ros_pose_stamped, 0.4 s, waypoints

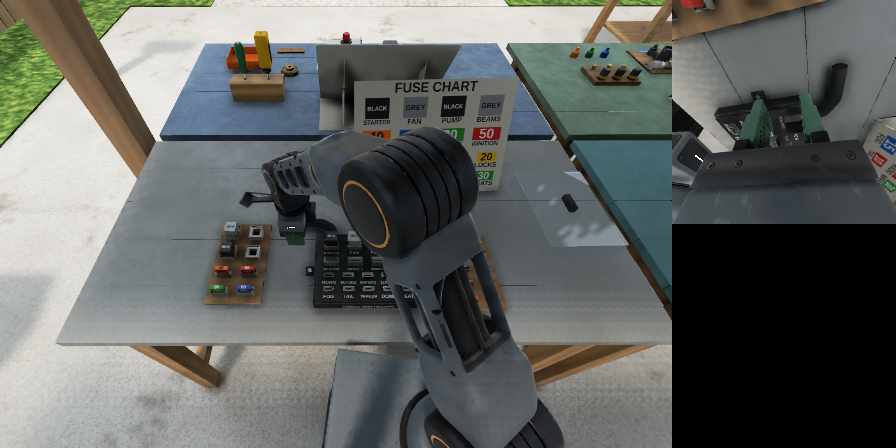R 419 325 92, 1 0 -100, 99 13 1, 38. Base. Head 8 54. Camera 12 177 703, 58 8 -81, 14 -99 0
pose: {position: {x: 0.4194, y: 0.3249, z: 0.0921}, orientation: {x: 0.658, y: 0.753, z: 0.003, w: 0.003}}
gripper: {position: 0.0375}
base: {forward: 0.0000, left: 0.0000, turn_left: 0.000}
head: {pan: 0.139, tilt: 0.939}

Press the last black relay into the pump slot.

pose: {position: {x: 0.3908, y: 0.4765, z: 0.0737}, orientation: {x: 0.658, y: 0.753, z: 0.004, w: 0.001}}
head: {pan: 0.137, tilt: 0.939}
